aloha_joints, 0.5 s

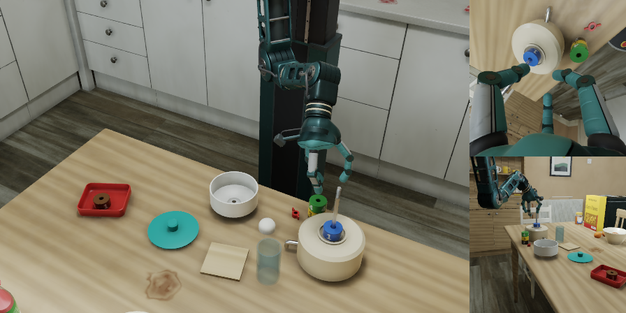R joints -55 4 113 -27 -73 -127, 355 327 195, 13 30 -95, -98 -8 -16, 52, tips 0 -42 153, 16 9 153, -37 21 153. Torso joints 766. Camera 1231 670 1009, -64 -44 -63, -56 83 -1
[-0.962, 0.070, 1.979, -0.478, -1.278, -2.223, 0.35, 0.000, -0.042, 0.153, 0.016, 0.009, 0.153, -0.037, 0.021, 0.153, 0.766]

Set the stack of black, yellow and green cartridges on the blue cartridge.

[-1.009, -0.149, 1.914, -0.556, -1.041, -2.052, 0.35, 0.000, -0.042, 0.153, 0.016, 0.009, 0.153, -0.036, 0.021, 0.153, 0.766]
